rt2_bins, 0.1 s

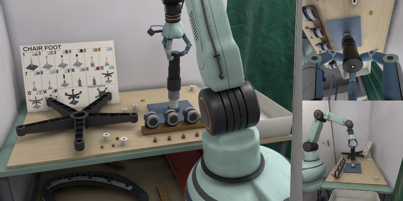R -71 -525 271, -10 -14 -99, -62 -77 17, 40, tips 0 -30 133, 24 13 133, -24 14 133. Base. Camera 294 576 581, -21 -89 -40, -97 24 -2

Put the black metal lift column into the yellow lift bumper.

0 128 128 127 128 128 128 210 128 128 128 128 128 128 128 128 128 128 128 128
